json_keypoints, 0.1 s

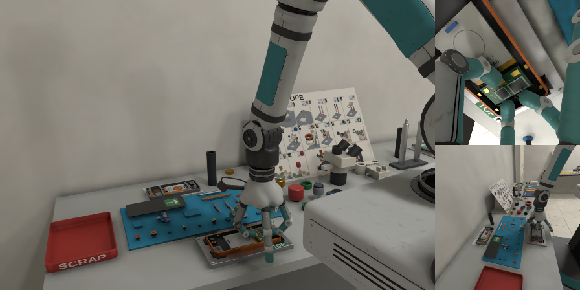R 450 89 19, 0 0 -100, -13 -99 0, 30, tips 0 -24 133, 105 -34 136, 13 19 133, -13 19 133, -103 -33 137. Base. Camera -198 530 501, 85 -43 -31, -46 -88 -4
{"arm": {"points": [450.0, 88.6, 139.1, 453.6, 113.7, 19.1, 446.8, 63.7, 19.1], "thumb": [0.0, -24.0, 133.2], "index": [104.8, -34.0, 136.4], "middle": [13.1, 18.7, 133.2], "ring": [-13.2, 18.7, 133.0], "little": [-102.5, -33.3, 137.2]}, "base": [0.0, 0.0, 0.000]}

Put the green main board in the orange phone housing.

{"arm": {"points": [450.1, 88.8, 139.1, 453.6, 113.1, 19.2, 447.0, 64.6, 19.1], "thumb": [0.0, -25.0, 133.2], "index": [106.1, -34.5, 135.6], "middle": [13.1, 17.7, 133.2], "ring": [-13.2, 17.8, 133.0], "little": [-102.2, -33.1, 137.4]}}
